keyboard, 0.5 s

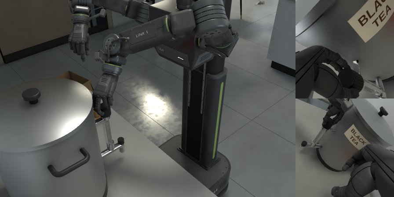R -256 532 1010, 0 100 0, -12 0 -99, 21, tips 13 16 105, 13 63 105, 6 36 62, -8 34 56, -18 32 50. L -169 605 786, 1 100 0, 45 -1 89, 34, tips 13 -15 105, 20 -61 106, 5 -62 106, -8 -34 55, -18 -33 50. Base. Camera 875, -3 59 81, 100 4 0

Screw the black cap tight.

R> s1 L> d1 f1 e60 l1 x18 thumb 1 -12 -4 index -1 7 -2 middle 0 6 -3 ring 0 0 -4 little 0 0 -4
